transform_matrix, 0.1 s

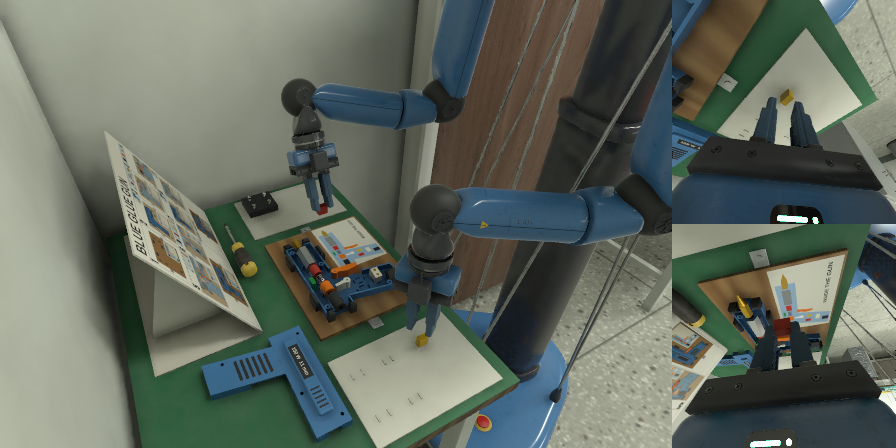R 416 -174 889, -4 40 -92, -99 -10 -1, 21. L 354 154 836, 5 13 -99, -63 77 7, 23. Base. Camera 661 542 1432, -28 -73 -62, -93 37 -1
right matrix: 0.096 -0.995 -0.036 0.416 -0.911 -0.102 0.399 -0.174 -0.401 -0.005 -0.916 0.889; gripper: 0.021
left matrix: -0.772 -0.634 0.053 0.354 -0.624 0.771 0.127 0.154 -0.121 0.065 -0.990 0.836; gripper: 0.023
base: 0.000 0.000 0.000

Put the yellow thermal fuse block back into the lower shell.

right matrix: 0.096 -0.995 -0.036 0.416 -0.911 -0.102 0.399 -0.174 -0.400 -0.005 -0.916 0.889; gripper: 0.011
left matrix: -0.941 -0.337 0.032 0.354 -0.336 0.941 0.047 0.157 -0.046 0.034 -0.998 0.836
